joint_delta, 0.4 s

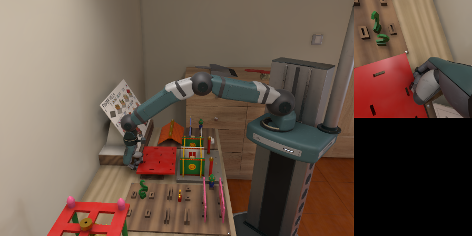R joints 44 70 56 55 -27, 494 -422 25, -57 18 -80, 76 -24 -60, 0, tips 21 44 80, 20 39 113, 6 43 74. Torso joints 636. Base. Camera 1067 432 745, -63 -66 -42, -72 69 -1

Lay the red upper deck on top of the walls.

R500446521534500500t501500500i499494494m500500500 B500500500
